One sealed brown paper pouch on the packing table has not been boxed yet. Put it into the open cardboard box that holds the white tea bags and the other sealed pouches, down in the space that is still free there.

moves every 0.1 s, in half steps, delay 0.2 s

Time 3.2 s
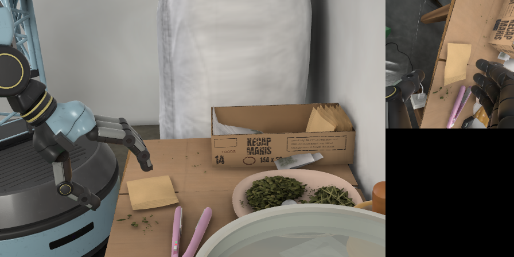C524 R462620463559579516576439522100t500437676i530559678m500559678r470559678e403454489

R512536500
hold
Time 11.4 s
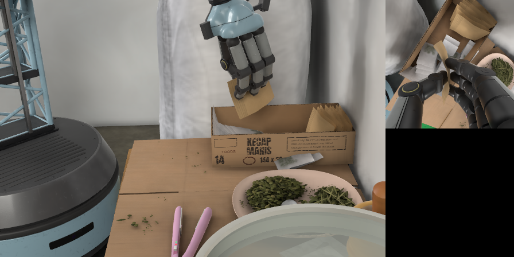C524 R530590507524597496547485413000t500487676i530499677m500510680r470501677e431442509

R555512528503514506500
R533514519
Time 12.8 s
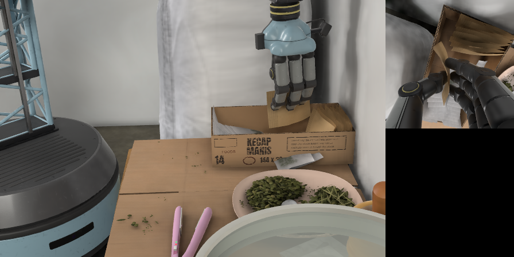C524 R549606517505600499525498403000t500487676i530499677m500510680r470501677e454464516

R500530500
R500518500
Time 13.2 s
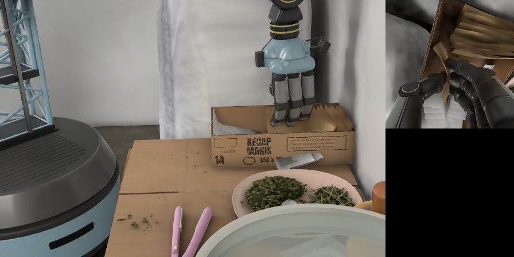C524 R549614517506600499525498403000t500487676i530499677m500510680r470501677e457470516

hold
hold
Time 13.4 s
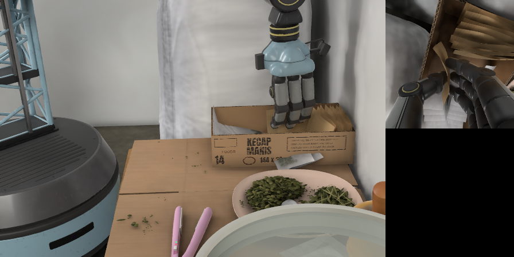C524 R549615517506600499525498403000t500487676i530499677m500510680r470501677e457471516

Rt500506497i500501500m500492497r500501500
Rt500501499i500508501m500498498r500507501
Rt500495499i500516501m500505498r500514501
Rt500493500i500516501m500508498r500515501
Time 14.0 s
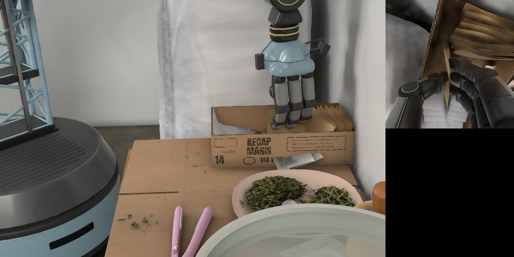C524 R549615517506600499525497403000t500487675i530503677m500510679r470504677e457471516

hold
Ri500501500
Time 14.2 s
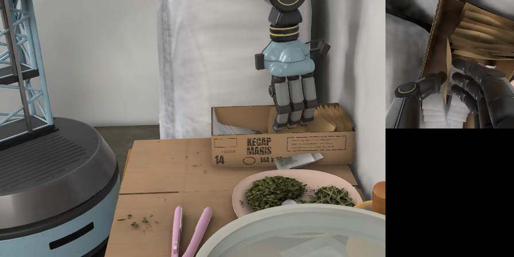C524 R549615517506600499525497403011t500482675i530515678m500516678r470515678e457471516

R500496502
R498490502
R499480506
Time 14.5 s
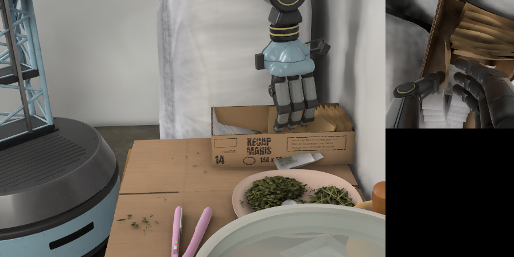C524 R549615517506600499525497403014t500480676i530517678m500518678r470517678e457471516

R500474510
R500468516
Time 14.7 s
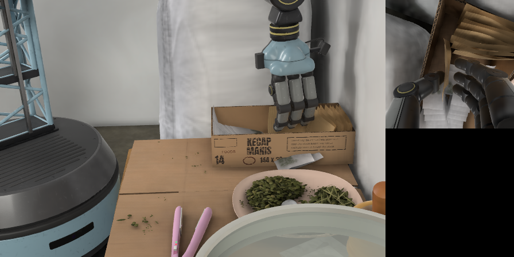C524 R549614517506600499525497403015t500480676i530517678m500518678r470517678e457470516

R501460518
R500446516t500496500i500504500m500503500r500504500e490458512
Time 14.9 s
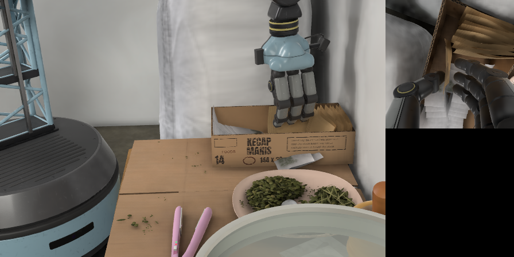C524 R549611518506600499525497403015t500480676i530517678m500518678r470517678e456469516

R500430510t500495500i500505500m500505500r500505500e485452510
R500414500t500497500i500503500m500503500r500503500e477448506
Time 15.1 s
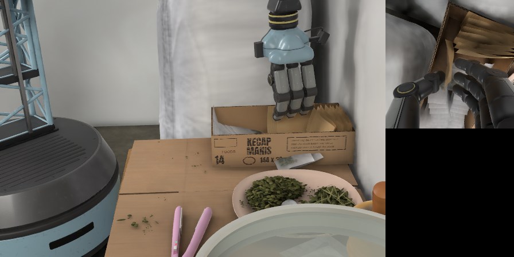C524 R549609519506600499525497403015t500480676i530517678m500518678r470517678e456466517

R500406488t500495500i500504500m500504500r500504500e470448501
R499410480t500493500i500507500m500506500r500507500e469456497
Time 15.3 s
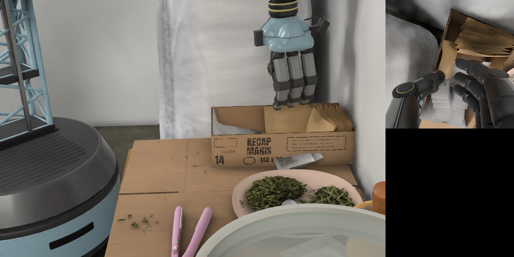C524 R549601521506600499525497403019t500478676i530520678m500520678r470520678e454461518

R499424480t500490500i500510500m500509500r500510500e473466496
R500450484t500489500i500511500m500511500r500511500e481480497
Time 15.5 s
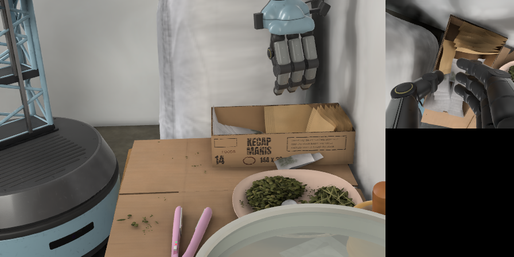C524 R549592520506600499525497403023t500476676i530522678m500522678r470522678e452455518

Rt500491500i500508500m500509500r500508500e494492499
R499494496i500505500r500505500
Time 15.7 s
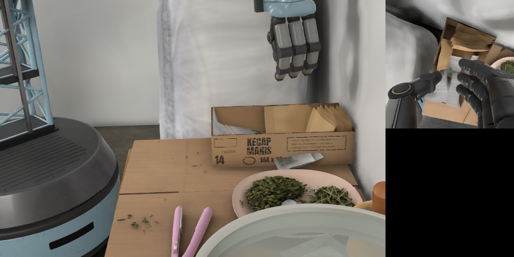C524 R549584518506600499525497403033t500471676i530527678m500527678r470527678e448451518

hold
R500500500
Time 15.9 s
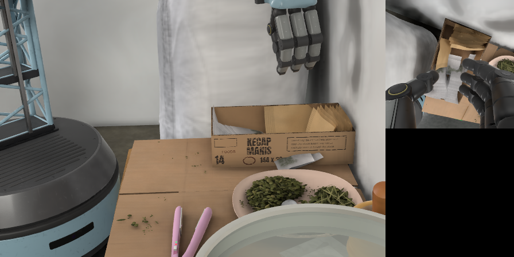C524 R549581517506600499525497403045t500465676i530533678m500533678r470533678e447450518

hold
hold
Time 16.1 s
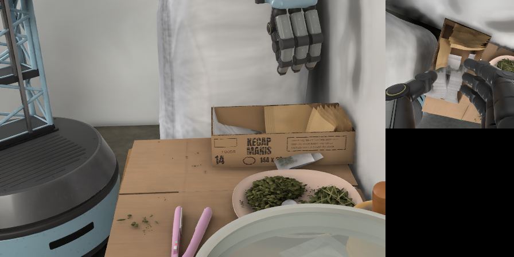C524 R549581517506600499525498403049t500463676i530535678m500535678r470535678e447450518

hold
hold
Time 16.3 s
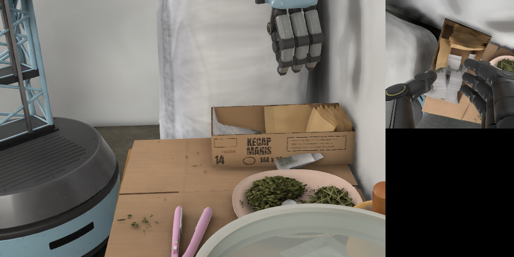C524 R549581517506600499525498403050t500462676i530535678m500536678r470535678e448450518

hold
hold
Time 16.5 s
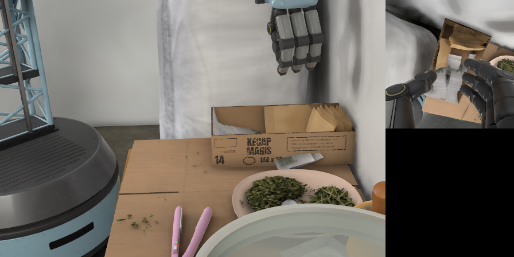C524 R549581517506600499525498403050t500462676i530535678m500536678r470535678e448450518

hold
hold
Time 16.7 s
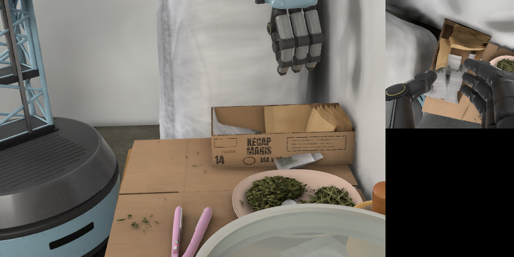C524 R549581517506600499525498403050t500462676i530535678m500536678r470535678e448450518

hold
hold
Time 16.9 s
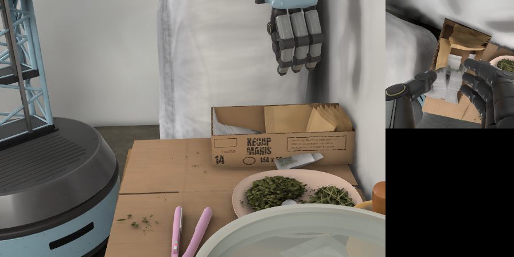C524 R549581517506600499525498403050t500462676i530535678m500536678r470535678e448450518

done
